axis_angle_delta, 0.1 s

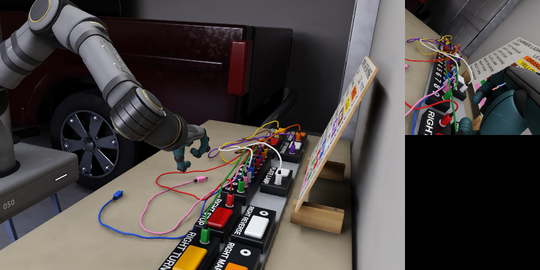R 538 87 165, 5 39 -92, 34 86 39, 12, tips 14 22 91, 15 57 92, 6 36 63. Base. Camera 773 -548 432, -32 90 -29, 94 35 6

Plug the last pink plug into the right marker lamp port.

position: -2.6 9.0 -0.7; rotation: -0.17 -0.65 0.74 26.4; gripper: 1.2; thumb: 0.0 0.0 0.0; index: 0.0 0.1 0.0; middle: 0.0 0.0 0.0
base: 0.0 0.0 0.0
